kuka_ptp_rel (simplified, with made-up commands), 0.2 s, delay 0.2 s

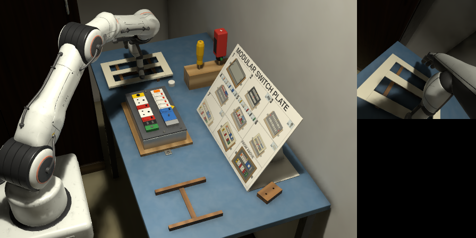R joints -49 54 63 26 47 -78, 496 658 50, 0 0 -100, 0 100 0, 136, tips 21 -46 153, 29 179 154, 6 179 155, -18 180 149, -43 175 122. Torso joints 496. Base. Camera 189 -878 1155, 23 70 -67, 95 -31 -1

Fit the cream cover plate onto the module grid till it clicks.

PTP_REL {A1 -0.01, A2 0.58, A3 0.34, A4 0.92, A5 -0.85, A6 -0.63}
